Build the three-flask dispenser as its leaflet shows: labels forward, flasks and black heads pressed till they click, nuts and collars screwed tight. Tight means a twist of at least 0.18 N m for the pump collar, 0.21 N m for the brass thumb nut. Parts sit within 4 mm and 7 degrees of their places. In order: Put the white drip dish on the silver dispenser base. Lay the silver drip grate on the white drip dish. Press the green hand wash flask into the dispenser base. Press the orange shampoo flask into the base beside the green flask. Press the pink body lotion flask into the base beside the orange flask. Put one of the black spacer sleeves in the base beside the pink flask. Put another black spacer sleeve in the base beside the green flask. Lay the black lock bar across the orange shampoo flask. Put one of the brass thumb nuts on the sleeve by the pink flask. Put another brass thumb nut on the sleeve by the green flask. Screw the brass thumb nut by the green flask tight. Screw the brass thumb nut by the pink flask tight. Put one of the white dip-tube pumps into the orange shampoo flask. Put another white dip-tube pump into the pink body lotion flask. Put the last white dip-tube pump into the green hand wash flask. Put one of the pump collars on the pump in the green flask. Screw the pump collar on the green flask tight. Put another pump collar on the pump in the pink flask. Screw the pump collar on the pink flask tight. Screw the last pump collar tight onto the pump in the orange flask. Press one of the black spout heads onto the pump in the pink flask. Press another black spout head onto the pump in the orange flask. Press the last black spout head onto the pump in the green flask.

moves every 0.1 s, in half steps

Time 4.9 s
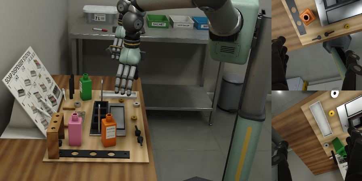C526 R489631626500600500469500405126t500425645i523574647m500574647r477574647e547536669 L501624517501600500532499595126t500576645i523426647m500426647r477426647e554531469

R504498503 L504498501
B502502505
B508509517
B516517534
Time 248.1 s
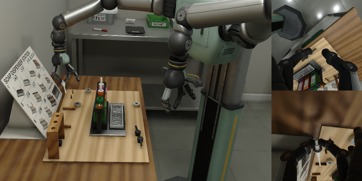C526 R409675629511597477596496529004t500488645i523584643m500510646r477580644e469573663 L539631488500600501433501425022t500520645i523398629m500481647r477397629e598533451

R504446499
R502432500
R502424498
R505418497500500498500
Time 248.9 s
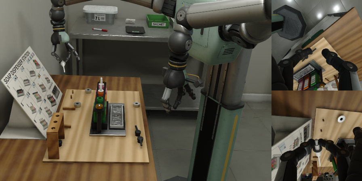C526 R412644625513596477597493524003t500488644i523583643m500509646r477580644e471558667 L539631488500600501433501425022t500520645i523398629m500481647r477397629e598533451

R546414436502512488500t500505498i500497501m500492497e503444480
R551418426502514486500e505442477
R551424423502518486500t500507497i500497501m500489495e503444468
R554430421503520482500t500508496m500487494e501448462
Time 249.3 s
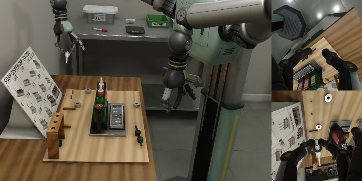C526 R422626610519595477598484513004t500488645i523579644m500510646r477578645e473545664 L539631488500600501433501425022t500520645i523398629m500481647r477397629e598533451

R555440423503524478500t500509496m500485493e498456455
R554454421506530475500t500510495i500499501m500484492e495464447
R554470421508534471500t500511495m500482491e492482446
R552484419511540463500e488492440
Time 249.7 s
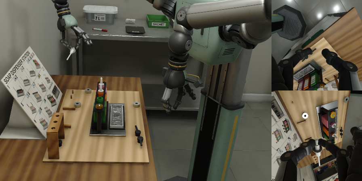C526 R434616593531592475594466491003t500489644i523579645m500509646r477578645e473538654 L539631488500600501433501425022t500520645i523398629m500481647r477397629e598533451

R552494421514546458500e485498433
R551498423519552452500e484506427
R553500423526556445500e483516421
R551502423533558440500e486516413
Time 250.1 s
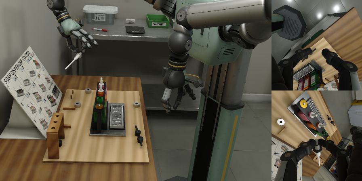C526 R445615575552581472566441453003t500489644i523578645m500509646r477578645e469538640 L539631488500600501433501425022t500520645i523398629m500481647r477397629e598533451

R551502424539558437500e488524411
R551502424548556434500e491532408
R549502426550550434500e494540414
R551502428554546433500e495550424
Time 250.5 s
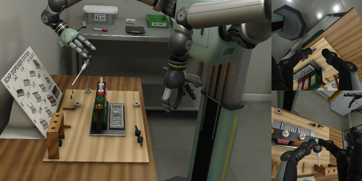C526 R456615558575559470509446416003t500489644i523578645m500509646r477578645e468544621 L539631487500600501433501425022t500520645i523398629m500481647r477397629e598533451

R548502432558540436500e494556443
R545502438555532439500e496558455
R540502449548524448500e499556467
R529502464536516463500e497546477
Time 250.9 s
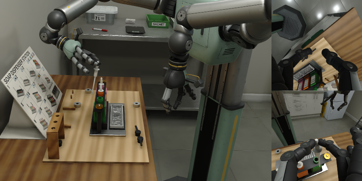C526 R465616544589534469472489405003t500489644i523578645m500509646r477578645e467556612 L539631487500600501433501425022t500520645i523398629m500481647r477397629e598533451

R517500480521508477500e497532490
R509498493510504489500t500509497i500499500m500485493r500499500e501516492
R504498501t500505498m500490496e501508494
Rt500504499i500500499m500492497r500501500
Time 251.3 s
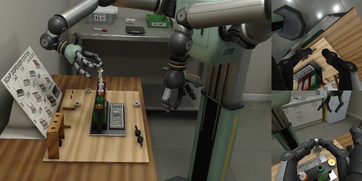C526 R468615541591527469468502405003t500489644i523577645m500509646r477577645e466559611 L539631487500600501433501425022t500520645i523398629m500481647r477397629e598533451

Ri500502499
Rr500502499
Rt500505498i500502499
R501500504
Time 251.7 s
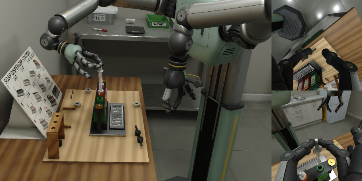C526 R468616541591527469468502405004t500488645i523579644m500509646r477579644e466559611 L539631487500600501433501425022t500520645i523398629m500481647r477397629e598533451

hold
hold
hold
R501504504
R501510504e496512501
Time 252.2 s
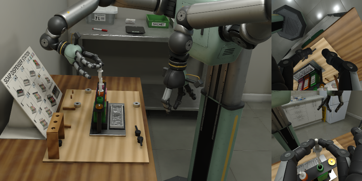C526 R467616541591527469467502405004t500488645i523579644m500509646r477579644e466560611 L539631487500600501433501425022t500520645i523398629m500481647r477397629e598533451

R503520505498500498500e495522505
R503530505e497528504
R501542504e496534499
R502548502498500500500
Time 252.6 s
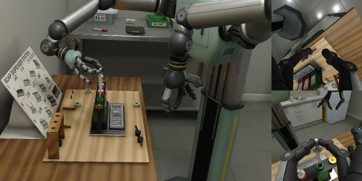C526 R467623542592526469468501405004t500488645i523579644m500509646r477579644e465565613 L539631487500600501433501425022t500520645i523398629m500481647r477397629e598533451

R502550502
R504550503
R504548503
R504550503
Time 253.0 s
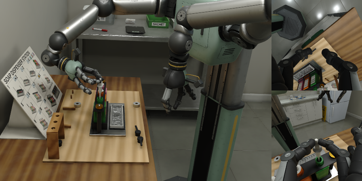C526 R467634541592525469468501405004t500488645i523579644m500509646r477579644e466572610 L539631487500600501433501425022t500520645i523398629m500481647r477397629e598533451

R502548502
R502546502
R502538502
R504528503
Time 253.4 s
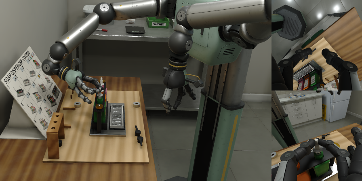C526 R467644541592525469468501405004t500488645i523579644m500509646r477579644e467579607 L539631487500600501433501425022t500520645i523398629m500481647r477397629e598533451

R504518503
R502510502
hold
hold
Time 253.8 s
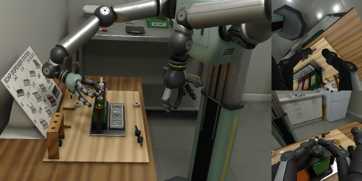C526 R467647541592525469468501405004t500488645i523579644m500509646r477579644e468582606 L539631487500600501433501425022t500520645i523398629m500481647r477397629e598533451

Rm500493497
Rt500502499m500497499
Rt500499500m500501500
hold
Rt500499500m500501500
Rt500499500m500501500
Rt500497500m500503500
Rt500493500i500508496m500507500r500508496
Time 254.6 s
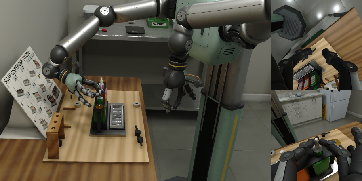C526 R467647541592526469468501405009t500486645i523579644m500512647r477579644e468582606 L539631487500600501433501425022t500520645i523398629m500481647r477397629e598533451

Rt500494500i500513493r500515492
Rt500497500i500514492m500504500r500516490
Ri500512492m500501500r500513491
R504488503i500510492r500509493
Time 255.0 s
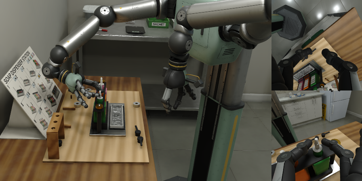C526 R467647541592526469468501405019t500481645i523594636m500518647r477596634e468582606 L539631487500600501433501425022t500520645i523398629m500481647r477397629e598533451

R504476503i500508494r500506495
R502458502500500502500
R498444502497498508500t500499500m500501500r500502498
R490444501489494523500t500495500m500505500
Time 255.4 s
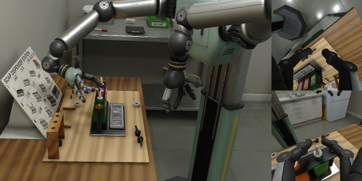C526 R467639541591528469468499405020t500481645i523602629m500518647r477602630e466575609 L539631487500600501433501425022t500520645i523398629m500481647r477397629e598533451

R484456500480490538500t500492500m500508500
R476472499474480553500t500489500m500510500
R468486495470472566500m500508500
R465492493471464573500i500500499
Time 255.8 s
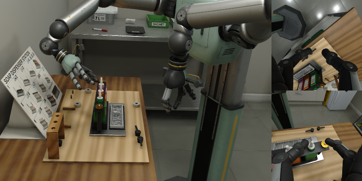C526 R461634540579555474487473405039t500471645i523602630m500527647r477602629e466558612 L539631487500600501433501425022t500520645i523398629m500481647r477397629e598533451

R464492495473458575500
R463492493477450576500i500501499
R465494493484446572500e533430466
R465496493490442571500i500503498e532448462
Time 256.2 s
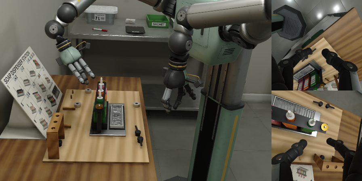C526 R452633539546587484539464415043t500469645i523600632m500530647r477602629e472539608 L539631487500600501433501425022t500520645i523398629m500481647r477397629e598533451

R466496495497440566500i500503497e529460464
R470496496504444557500i500502498e525476465
R476498497507452548500e516490470
R482498499507466533500e509500477
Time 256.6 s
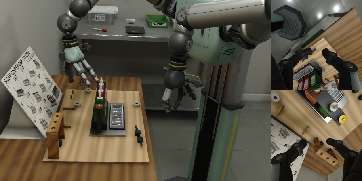C526 R444633537509600497580491441043t500469645i523602629m500530647r477602629e477533603 L539631487500600501433501425022t500520645i523398629m500481647r477397629e598533451

R490498501505480519500e504504484
R495500503503490508500e501506490
hold
hold
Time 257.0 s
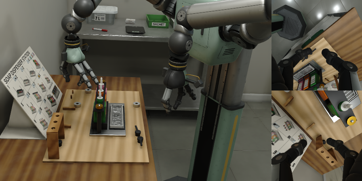C526 R442633537500600500586500449043t500469645i523603629m500530647r477602629e478533601 L539631487500600501433501425022t500520645i523398629m500481647r477397629e598533451

hold
B500501496
B501505486
B503510470
B505516455
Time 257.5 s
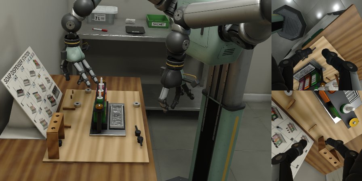C526 R441633542500600500584500445043t500469645i523603629m500530647r477602629e479533604 L535631488500600501430501428022t500520645i523398629m500481647r477397629e593533449

R500500500 B506520443
B506522436
R502498500500500502500 B507523431
B507524430
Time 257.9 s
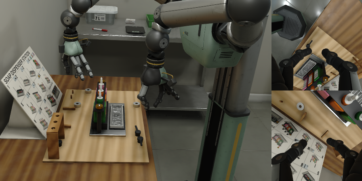C526 R437633562500600500572500430043t500469645i523603629m500530647r477602629e485533616 L519631491500600501418501443022t500520645i523398629m500481647r477397629e568533442

B507523433
B506520439
B505516451
B503512463
